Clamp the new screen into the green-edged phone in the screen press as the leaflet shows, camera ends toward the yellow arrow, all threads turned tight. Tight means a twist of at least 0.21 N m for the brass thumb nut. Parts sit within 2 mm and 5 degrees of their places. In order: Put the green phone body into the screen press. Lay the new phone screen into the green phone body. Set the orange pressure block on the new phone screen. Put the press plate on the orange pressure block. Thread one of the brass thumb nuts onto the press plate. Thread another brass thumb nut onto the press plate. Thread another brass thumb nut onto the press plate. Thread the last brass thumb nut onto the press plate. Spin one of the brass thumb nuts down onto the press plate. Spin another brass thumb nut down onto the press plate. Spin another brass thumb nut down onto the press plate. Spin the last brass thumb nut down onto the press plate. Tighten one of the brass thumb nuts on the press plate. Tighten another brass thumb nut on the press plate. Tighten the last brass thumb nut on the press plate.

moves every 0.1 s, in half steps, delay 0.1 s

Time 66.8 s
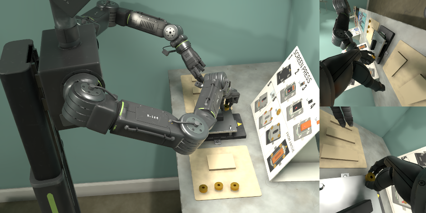C535 R546729569499600504564497577021t513521604i520554605m505555605r491536547l482535542e506685478 L524713602557582507488500599072t513503605i520419606m505418605r492466556l482467550e430662648

R496498497500514500500t500499500i500502500m500502500
R498500496500514500500t500498500i500503500m500503500
R499496498500512500500t500498500i500503500m500503500
R498484496t500492500i500509500m500508500r500500501l500499503
R496470495i499509500m500508500r500498505
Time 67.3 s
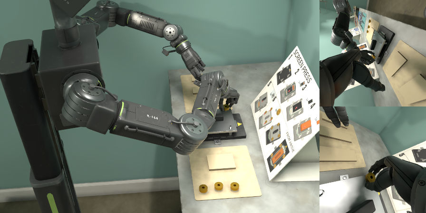C535 R546729569500600504571498570028t512518605i521558606m506559605r491536547l482535542e505686478 L524713602557582507488500599072t513503605i520419606m505418605r492466556l482467550e430662648

R493456479500498500500r500499504l501498505
R488450459498490501500l500500503
R477462427498480501500r500500502l500500503e512484422
R469480400497472499500e505488392
R461494379497466499500r500500502
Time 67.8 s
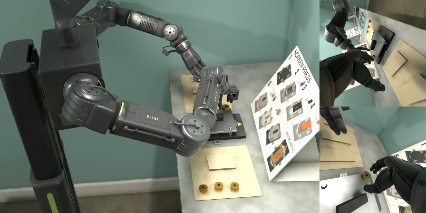C535 R543722562500600503567498574042t512512605i520567606m506566605r491535552l481534548e507683467 L524713602557582506488500599072t513503605i520419606m505418605r492466556l482467550e430662648

R460500371498464501500r500500502
R458502367498462501500t500501500l501500501
R458504367498462501500
R457504366498462501500r500500501
R457504366498462501500l500499501
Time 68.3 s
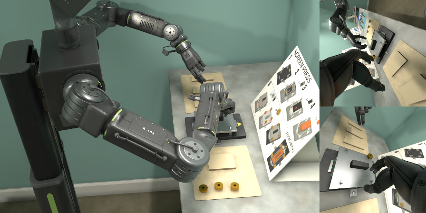C535 R536722536501600502547498588042t512512605i520567606m506566605r491534554l482534549e502681440 L524713602557582506488500599072t513503605i520419606m505418605r492466556l482467550e430662648

R457504366498462501500r500499501
R458504367498462501500
R458504367498462501500
R458504367498462501500
R458504367498462501500
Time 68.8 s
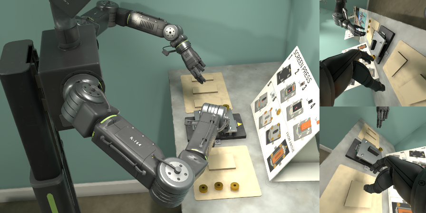C535 R528723510501600501522499598042t512512605i520567606m506566605r491534556l482533550e489674418 L524713602557582507488500599072t513503605i520419606m505418605r492466556l482467550e430662648

R456508368498462501500
R460518375498466501500
R465532386498472501500
R470544408499480503500
R478550429
